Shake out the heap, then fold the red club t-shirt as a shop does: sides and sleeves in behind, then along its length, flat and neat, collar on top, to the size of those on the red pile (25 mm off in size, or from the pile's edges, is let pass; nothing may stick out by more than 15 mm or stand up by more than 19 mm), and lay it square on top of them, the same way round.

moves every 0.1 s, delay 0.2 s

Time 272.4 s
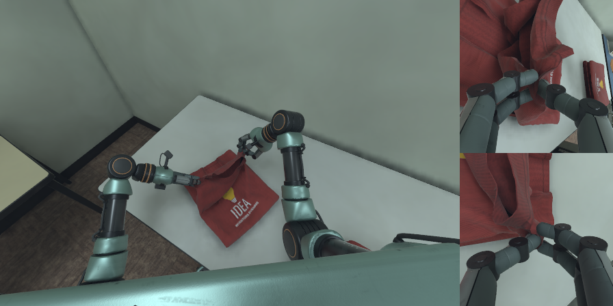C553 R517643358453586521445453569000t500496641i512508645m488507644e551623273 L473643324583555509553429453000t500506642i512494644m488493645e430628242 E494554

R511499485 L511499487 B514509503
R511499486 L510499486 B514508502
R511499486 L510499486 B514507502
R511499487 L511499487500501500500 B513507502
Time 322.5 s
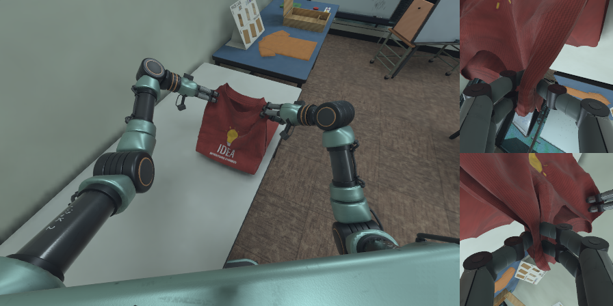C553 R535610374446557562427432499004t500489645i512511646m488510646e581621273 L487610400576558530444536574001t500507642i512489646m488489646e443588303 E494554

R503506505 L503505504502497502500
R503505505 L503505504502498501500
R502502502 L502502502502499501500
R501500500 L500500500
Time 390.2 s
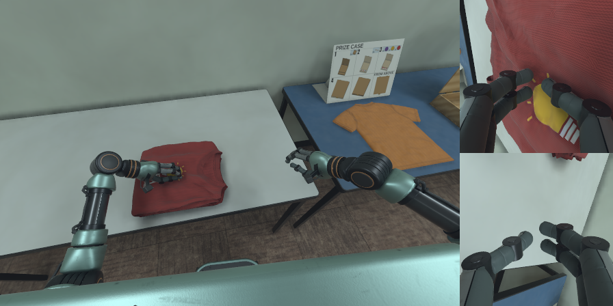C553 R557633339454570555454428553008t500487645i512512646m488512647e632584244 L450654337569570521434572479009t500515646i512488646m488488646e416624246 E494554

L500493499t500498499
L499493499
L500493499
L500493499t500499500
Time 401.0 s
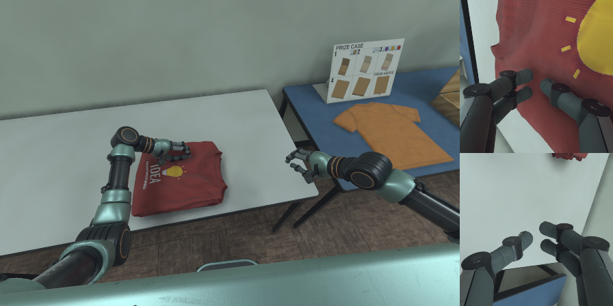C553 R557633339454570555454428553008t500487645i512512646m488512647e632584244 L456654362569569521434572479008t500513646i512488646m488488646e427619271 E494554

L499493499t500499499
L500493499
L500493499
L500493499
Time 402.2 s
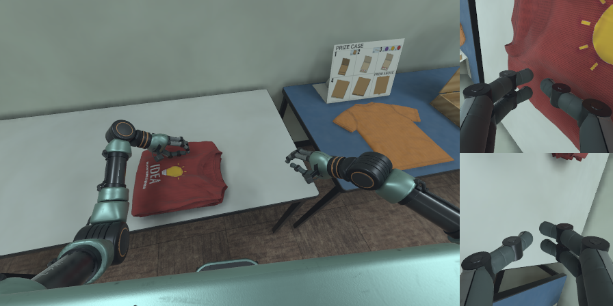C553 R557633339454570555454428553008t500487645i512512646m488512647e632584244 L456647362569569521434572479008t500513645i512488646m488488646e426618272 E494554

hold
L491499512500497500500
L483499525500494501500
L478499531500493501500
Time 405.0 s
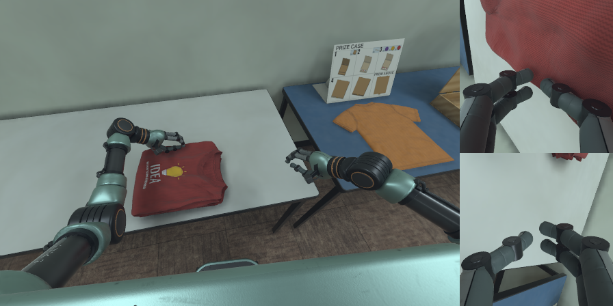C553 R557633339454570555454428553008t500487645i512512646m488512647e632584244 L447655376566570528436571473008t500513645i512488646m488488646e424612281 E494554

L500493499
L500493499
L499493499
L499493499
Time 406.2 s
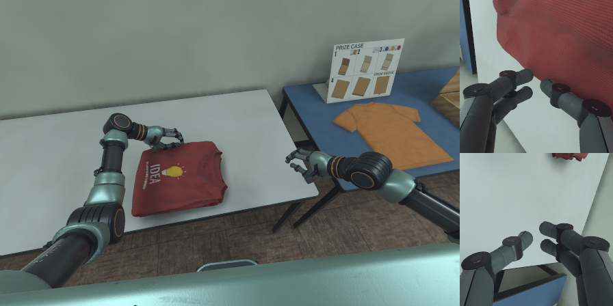C553 R557633339454570555454428553008t500487645i512512646m488512647e632584244 L447649376566570528436571472008t500513645i512488646m488488646e423612281 E494554

L499493499
L499493499
hold
hold
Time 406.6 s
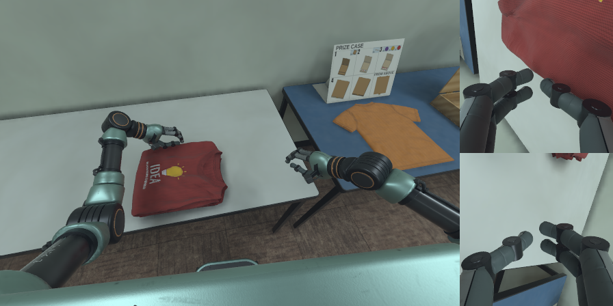C553 R557633339454570555454428553008t500487645i512512646m488512647e632584244 L447647376566570528436571472008t500513645i512488646m488488646e423611281 E494554

hold
L494499484500498499500
L489499469500497499500
L486499461500497500500
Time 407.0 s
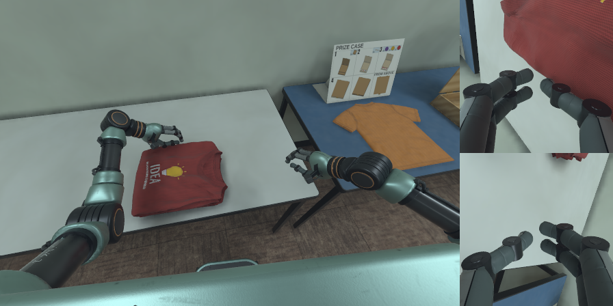C553 R557633339454570555454428553008t500487645i512512646m488512647e632584244 L447646376566570528436571472008t500513645i512488646m488488646e423611281 E494554

L486498461501497500500
L486499461501497499500
L487499465500497499500
L492499478
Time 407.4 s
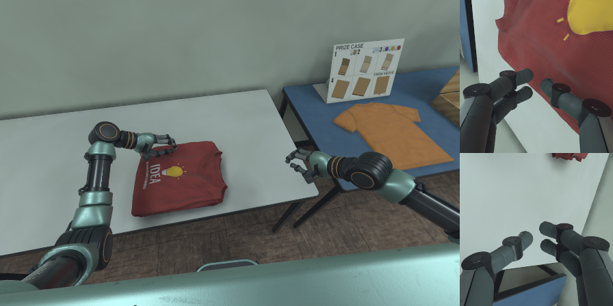C553 R557633339454570555454428553008t500487645i512512646m488512647e632584244 L443646364565570531437572470008t500513645i512488646m488488646e416618266 E494554

L497499491
hold
hold
hold
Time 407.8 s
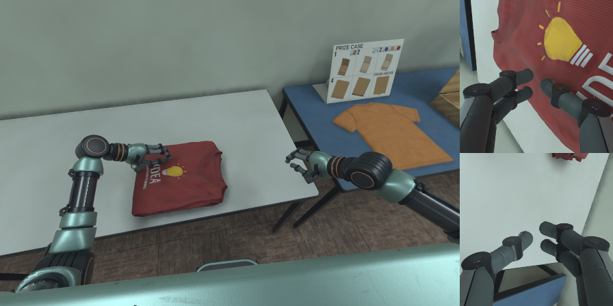C553 R557633339454570555454428553008t500487645i512512646m488512647e632584244 L439646353564569534438572468008t500513645i512488646m488488646e410620256 E494554

L500501499
L500504499
L500506499
L500506499
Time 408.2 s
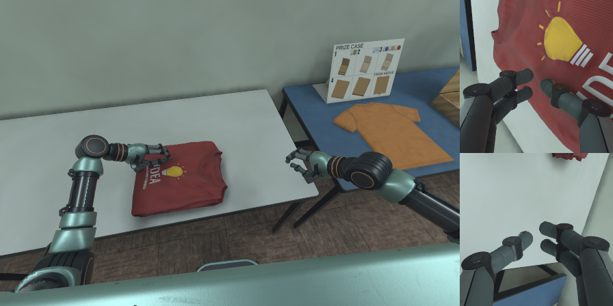C553 R557633339454570555454428553008t500487645i512512646m488512647e632584244 L439646353564569533438572468008t500513645i512488646m488488646e410620256 E494554

L500505499
L500505499
L499505499
L499505499
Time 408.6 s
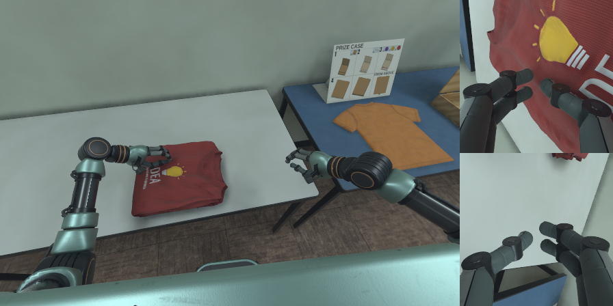C553 R557633339454570555454428553008t500487645i512512646m488512647e632584244 L439648353564569533439572468008t500513645i512488646m488488646e411620255 E494554

L500505499
L500505499
L500505499
L500505499
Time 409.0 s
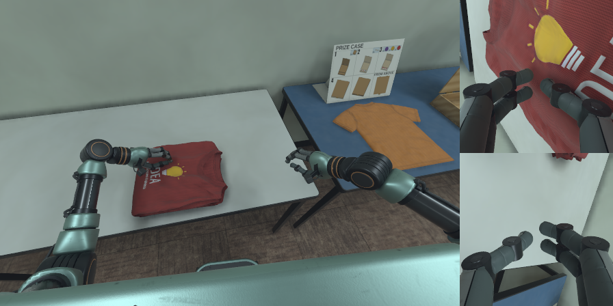C553 R557633339454570555454428553008t500487645i512512646m488512647e632584244 L439651353564569533439572468008t500513645i512488646m488488646e411620255 E494554

L500505499
L500505499
L500505499
L500505499
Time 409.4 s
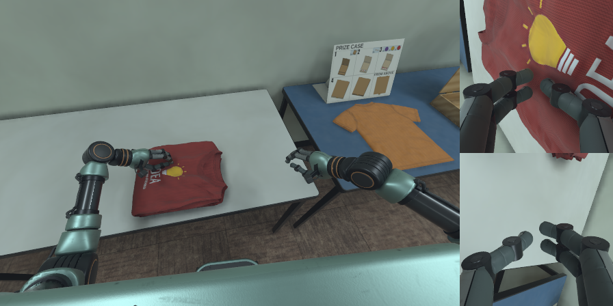C553 R557633339454570555454428553008t500487645i512512646m488512647e632584244 L439653353564569533438572468008t500513645i512488646m488488646e412621255 E494554

L499505499
hold
L500499500
L500495500t500500501
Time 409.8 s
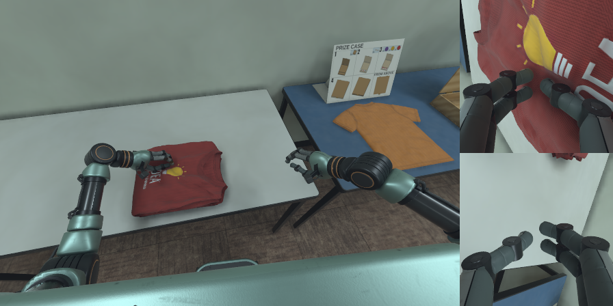C553 R557633339454570555454428553008t500487645i512512646m488512647e632584244 L439656353564569533439572468007t500513645i512488646m488488646e412621255 E494554

L500493499
L499493499t500501501
L500493499
L500493499
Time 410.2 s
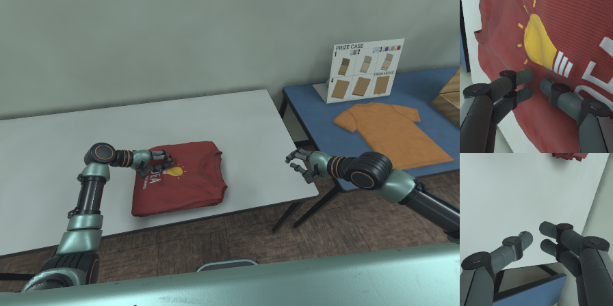C553 R557633339454570555454428553008t500487645i512512646m488512647e632584244 L439655353564569533438572468007t500513645i512488646m488488646e412621255 E494554

L500493499
L500493499t500500499
L500493499
L499493499
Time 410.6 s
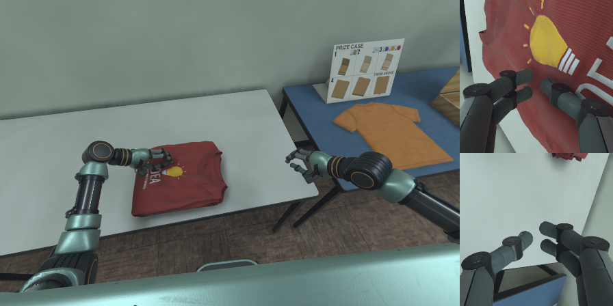C553 R557633339454570555454428553008t500487645i512512646m488512647e632584244 L439652353564569533438572468008t500513646i512488646m488488646e412621255 E494554

L499493499
L500493499
L500493499
L500493499
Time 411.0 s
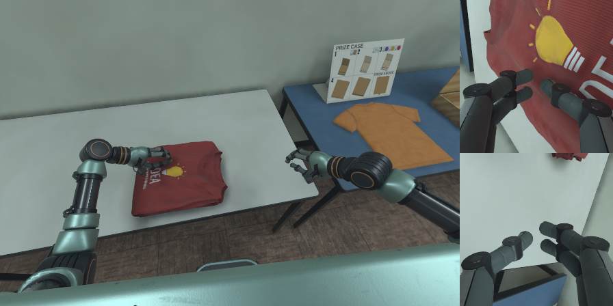C553 R557633339454570555454428553008t500487645i512512646m488512647e632584244 L439650353564569533438572468008t500513645i512488646m488488646e411620255 E494554

L499493499
L499493499
L500493499
hold
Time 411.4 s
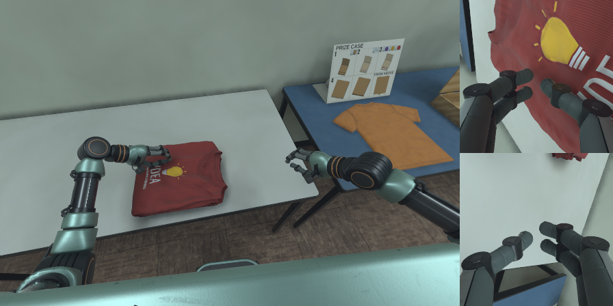C553 R557633339454570555454428553008t500487645i512512646m488512647e632584244 L439647353564569533438572468008t500513645i512488646m488488646e410620255 E494554

hold
hold
L503499483500502500500
L507499467500504500500
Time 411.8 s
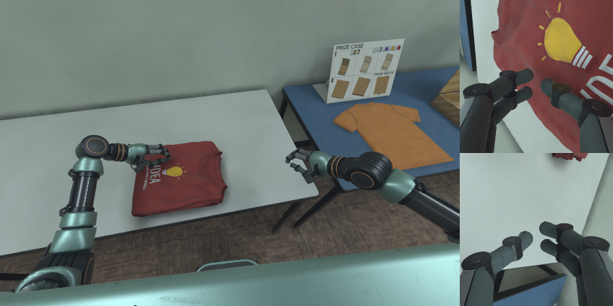C553 R557633339454570555454428553008t500487645i512512646m488512647e632584244 L439646353564569533438572468008t500513645i512488646m488488646e410620256 E494554

L510499458500506500500
L510498458500506500500
L510499458500506500500
L509500460500506499500
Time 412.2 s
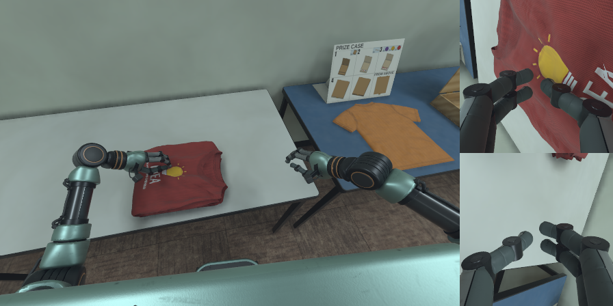C553 R557633339454570555454428553008t500487645i512512646m488512647e632584244 L441646342565569530437572471008t500513645i512488646m488488646e407621247 E494554

L510500458500506499500
L510499458500506500500
L510499459500506500500
L509499461500506500500
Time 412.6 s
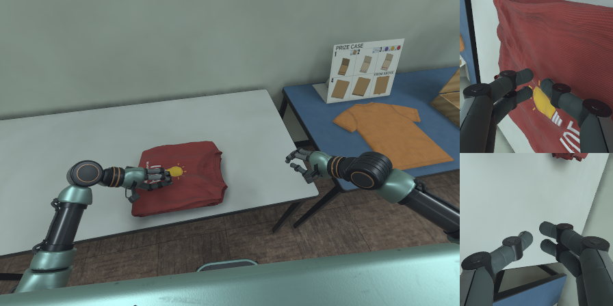C553 R557633339454570555454428553008t500487645i512512646m488512647e632584244 L446646325568569525435572477008t500513645i512488646m488488646e401619232 E494554

L506499475500504499500
L502499490
hold
hold
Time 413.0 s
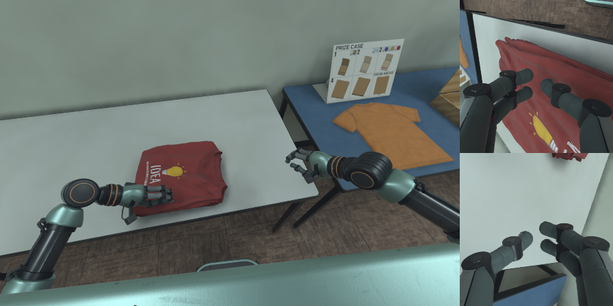C553 R557633339454570555454428553008t500487645i512512646m488512647e632584244 L449645311569569520433572482008t500513645i512488646m488488646e396614221 E494554

L500501500
L500503499
L500505499
L499505499
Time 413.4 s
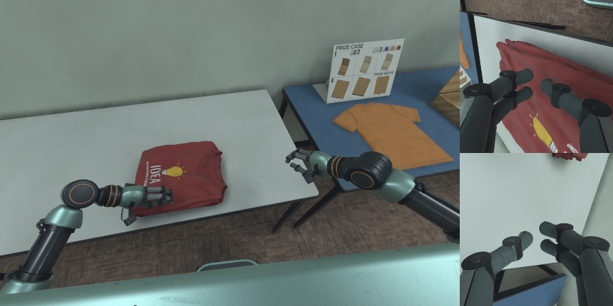C553 R557633339454570555454428553008t500487645i512512646m488512647e632585244 L449646310570569520433572482008t500513645i512488646m488488646e396614221 E494554

L499505499
L500505499
L500506499
L500506499
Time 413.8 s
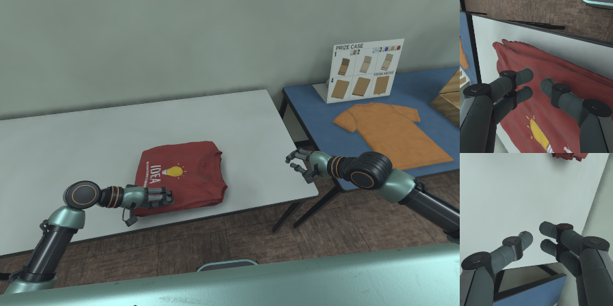C553 R557633339454570555454428553008t500487645i512512646m488512647e632584244 L449648310570569520434572482008t500513645i512488646m488488646e397615220 E494554

L500506499
L500505499
L500505499
L500505499
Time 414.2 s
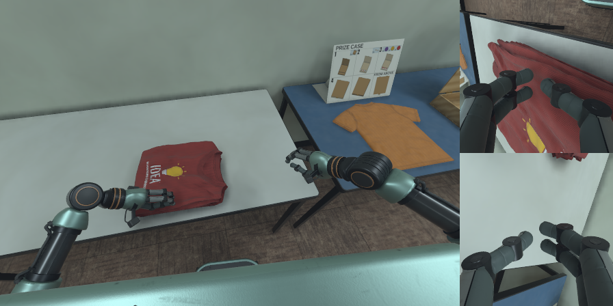C553 R557633339454570555454428553008t500487645i512512646m488512647e632585244 L449651310570569520434572482008t500513645i512488646m488488646e399616220 E494554

L500505499
L499505499
L499505499
L500505499
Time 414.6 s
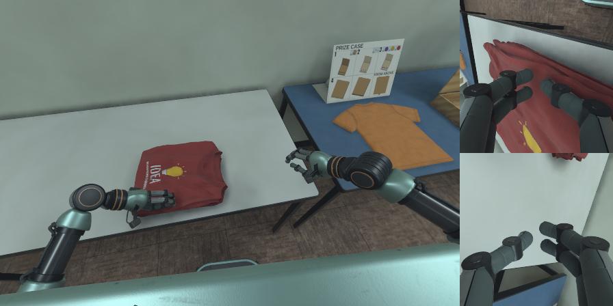C553 R557633339454570555454428553008t500487645i512512646m488512647e632585244 L449653310570569520434572482008t500513645i512488646m488488646e401617220 E494554

L500505499
L500505499
L500501499
L500497499
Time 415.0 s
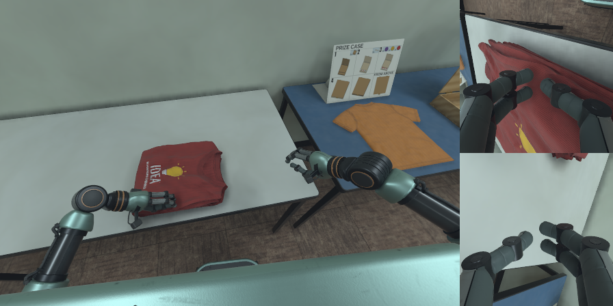C553 R557633339454570555454428553008t500487645i512512646m488512647e632585244 L449656310570569520433572482008t500513645i512488646m488488646e402618220 E494554

L500494499
L500493499
L500493499
L500493499
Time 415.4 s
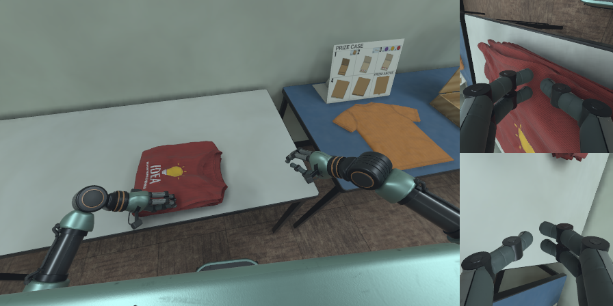C553 R557633339454570555454428553008t500487645i512512646m488512647e632585244 L449655310570569520433572482008t500513645i512488646m488488646e402618220 E494554

L499493499
L499493499
L500493499
L500493499
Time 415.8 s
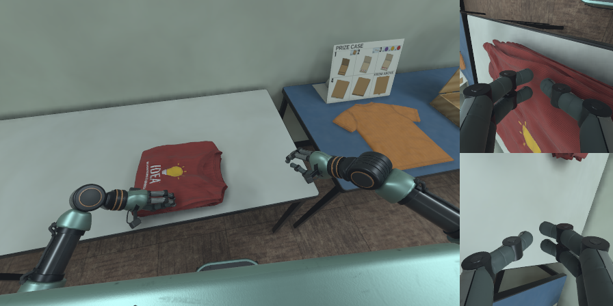C553 R557633339454570555454428553008t500487645i512512646m488512647e632585244 L449653310570569520433572482008t500513645i512488646m488488646e400617220 E494554

L500493499
L500493499
L500493499
L500493499
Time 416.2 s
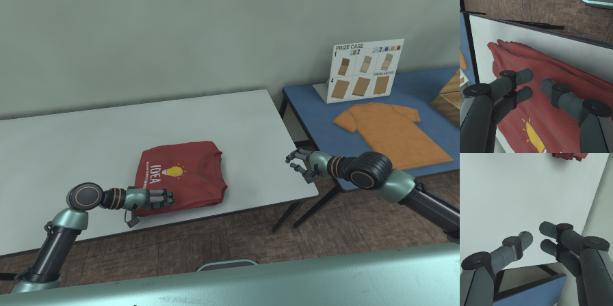C553 R557633339454570555454428553008t500487645i512512646m488512647e632585244 L449650310570569520433572482008t500513645i512488646m488488646e399616220 E494554

L500493499
L500493499
L500494499
L499495499
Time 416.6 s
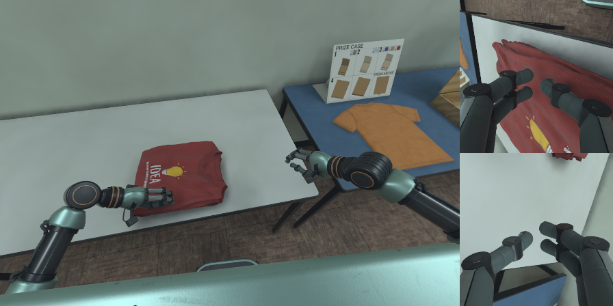C553 R557633339454570555454428553008t500487645i512512646m488512647e632585244 L449648310570569520433572482008t500513645i512488646m488488646e397615220 E494554

L499496499
L500498499
hold
hold
